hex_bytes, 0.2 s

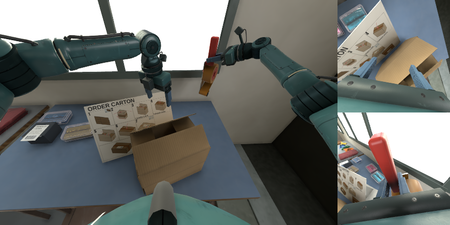R 212 200 646, -72 37 59, 59 -13 80, 22. L -40 286 413, 10 99 12, 81 -1 -59, 90. Base. Head -2 41. Camera 617, 0 66 75, 100 0 0

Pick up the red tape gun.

7FE7FB7FF800800800FFF8008008008008008002E9800800800800800
